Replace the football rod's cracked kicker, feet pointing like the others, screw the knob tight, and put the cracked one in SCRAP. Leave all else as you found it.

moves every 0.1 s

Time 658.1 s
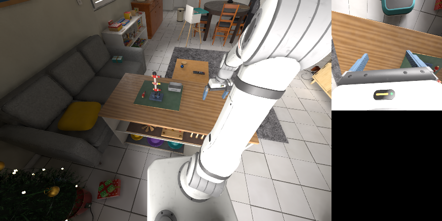C553 R571629372500600500400500491110e544518301

hold
B503500495
B512500481
B522499460
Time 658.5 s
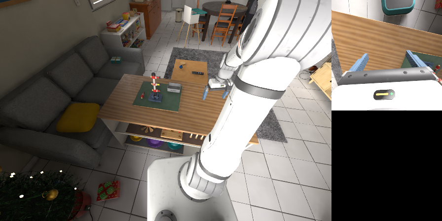C553 R571629373501600500400501491110e544518302

B530499441
R501500500 B535498426
R501499499 B537497418
B534496421
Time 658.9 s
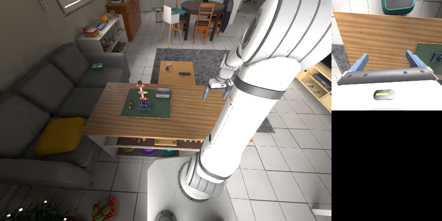C553 R571630372500600500400500491110e543518299

B525497433
B514495456
hold
R500500499
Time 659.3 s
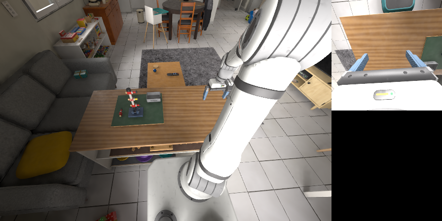C553 R571629372500600500400500491110e544518301

R498499499
hold
hold
hold
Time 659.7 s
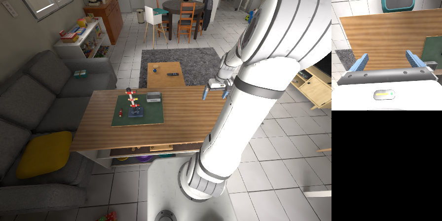C553 R571629373500600500400500491110e544518301

R495499500500503500460 B500500500
R488499502500506500460
R478498504500511500460
R467497506500516500460
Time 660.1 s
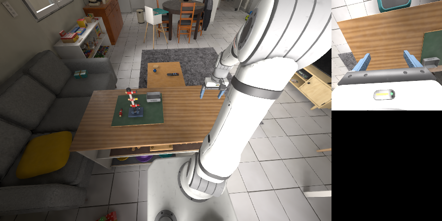C553 R564629374501600500400501504092e542517301

R457497507500521500460
R450497508500525500460
R447496509500527501463
R446496509500527501500
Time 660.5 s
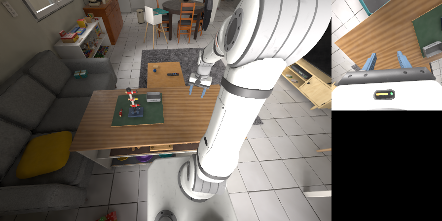C553 R546627378501600500406501535061e536517301

R446496509500527501500
R446496510500528501500
R446496510500528501500
R446496510500527501500
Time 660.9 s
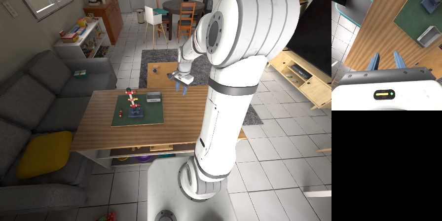C553 R519626382500600500432500573042e529518304

R446495509500527501500
R446496509500528500500
R446496510500528500500
R446496510500527501500
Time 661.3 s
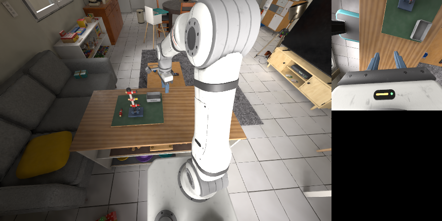C553 R496624387501600500467500594042e521520308

R446496510500527501500
R447497509500528501500
R446499509500528500500
R446500510500527500500
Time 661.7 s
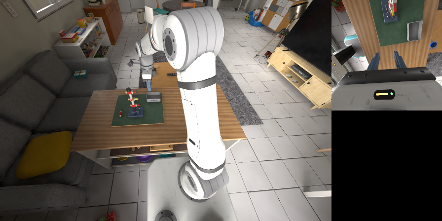C553 R473623391501600500507500600042e511525315

R446501510500527501500
R447502509500528501500
R447503509500527500500
R449504509500526500500
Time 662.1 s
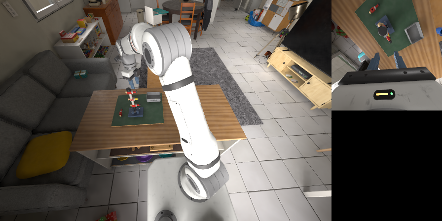C553 R449624396501600499546500589042e498533322

R456505508501523501500
R466505506501518501500
R479506503500511500500
R489508502500505500500
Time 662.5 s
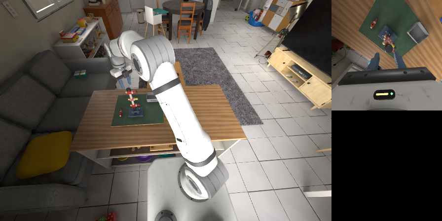C553 R437626398501600500565500576042e490541326

R496506501500502501500
hold
hold
hold
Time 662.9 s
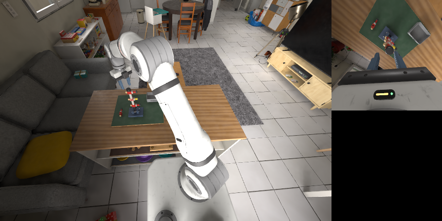C553 R436627398500600500566500575042e489542327

R501501500500497500496
R501502501500493500500
R502504501500488500500
R502505501500484500500
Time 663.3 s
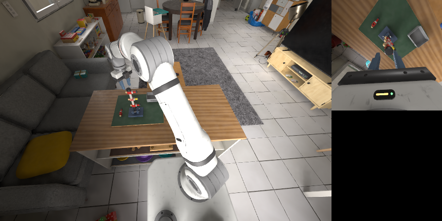C553 R437629399500600500555500583038e489542327

R502505501500483500500
R502505502501483500500
R502505502501483500500
R502505502500484500500
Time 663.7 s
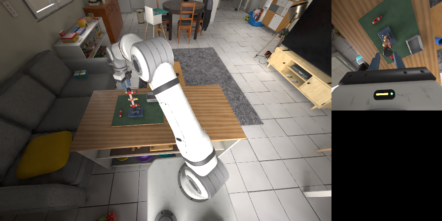C553 R437631399500600500535500594038e489543328

R501509501500486500500
R501513501500490500500
R501513500500495500500
R501510500500498500500
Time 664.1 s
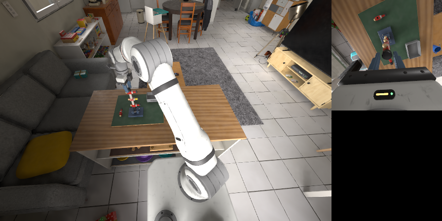C553 R438636400500600500520500598038e488544329

R500505500
hold
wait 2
R500500500500500500481
hold
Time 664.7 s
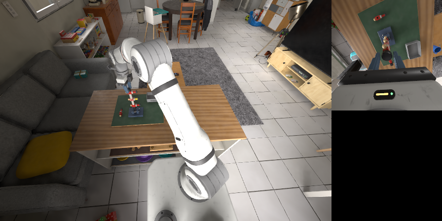C553 R438637400500600500520500598038e488545329

hold
hold
hold
hold
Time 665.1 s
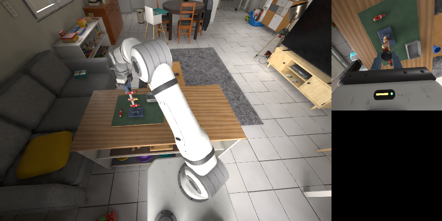C553 R438637400500600500520500598028e488545329

R500499499500494500500
R500499499500483500500
R500499499500469500500
R500499499500456500500
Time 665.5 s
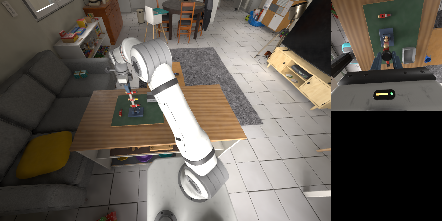C553 R438637400500600500495500600028e488545329

R500499499500448500500
R500499499500445500500
R500499499500445500500
R500499499500445501500
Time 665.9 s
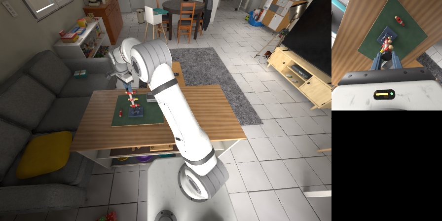C553 R438637400500600500419500559028e488545329

R500499499500445501500
R500499499500445501500
R501499499500445501500
R501499499500445501500
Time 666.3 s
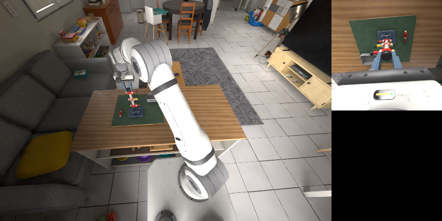C553 R438637400501600500402501481028e488545329

R501499499500445501500
R501499499500445501500
R501500499500445501500
R501500499500445501500
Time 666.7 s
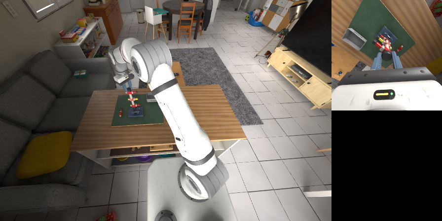C553 R438637400500600500438500422028e488545329

R501499499500445501500
R501499499500445500500
R501499499500445500500
R501499499500445500500
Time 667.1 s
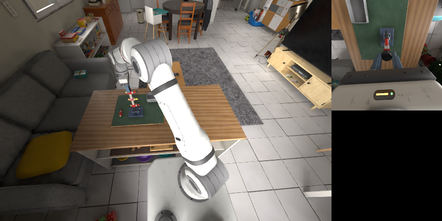C553 R438637400500600500525500403028e488545329

R502499500500445500500
R502499500500445500500
R502499500500445500500
R501499500500445500500
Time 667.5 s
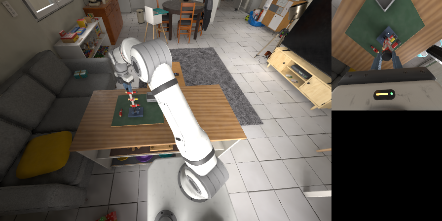C553 R438637400500600500588500452028e488545329

R501499500500445500500
R501499500500445500500
R501499500500451500500
R501499500500462500500
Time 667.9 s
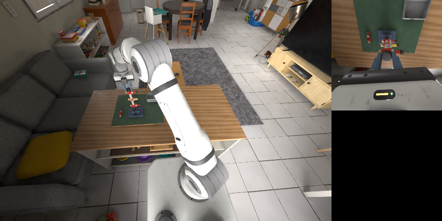C553 R438637400500600500597500525028e488545329

R501499500500476500500
R501499500500490500500
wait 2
R501499500500500500510
R501499500500500500509
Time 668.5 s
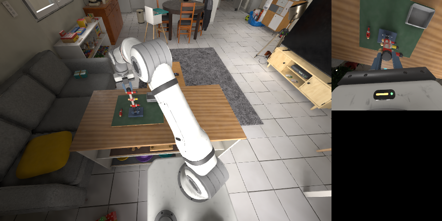C553 R438637400500600500592500539028e488545329

hold
hold
R500500500
hold
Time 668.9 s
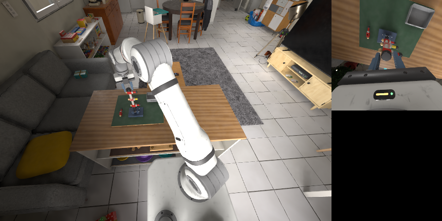C553 R438637400500600500592500539037e488545329

R500500500500506500500
R500500500500517500500
R500500500500530500500
R500500500500544500500
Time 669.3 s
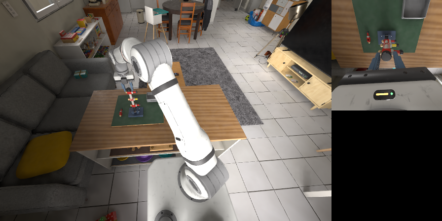C553 R438637400500600500600500507037e488545329

R500500499500552500500
R500500499500554500500
R500499500499554500500
R500499500499554500500
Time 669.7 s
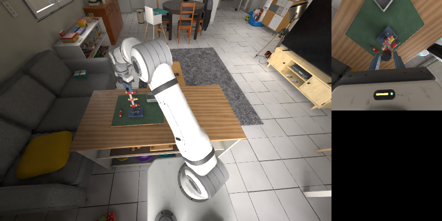C553 R438637400500600500581500441037e488545329

R500500500500555500500
R500500500500555500500
R500500500500554500500
R500500500500554500500
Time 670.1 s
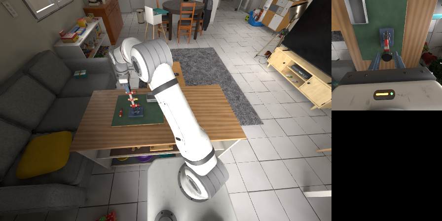C553 R438637400500600500502500400037e488545329

R500500500499555500500
R500499499499555500500
R500500500500554499500
R500500500500554499500
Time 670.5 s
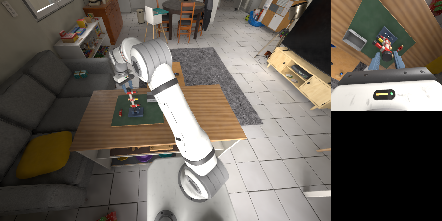C553 R438637400500600500429501430037e488545329

R500500500500554500500
R500499500500555500500
R500499500500555500500
R500500499500554500500
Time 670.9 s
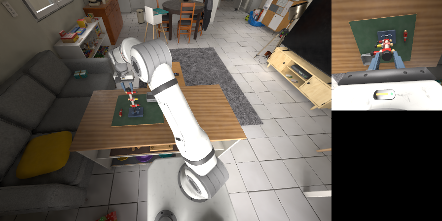C553 R438637400500600500400500504037e488545329

R500500499500554500500
R500499500500554501500
R500500500500555501500
R500500500499555500500
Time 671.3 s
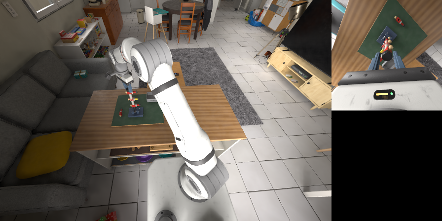C553 R438637400500600500434500575037e488545329

R500500500499554500500
R500500500500554500500
R501499500500555500500
R500499500500555500500
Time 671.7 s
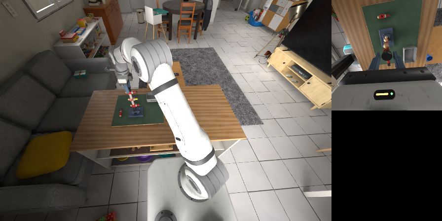C553 R438637400500600500510500600037e488545329

R500500500500548500500
R500500500500537500500
R500499500500526500482
R500499500500516500500
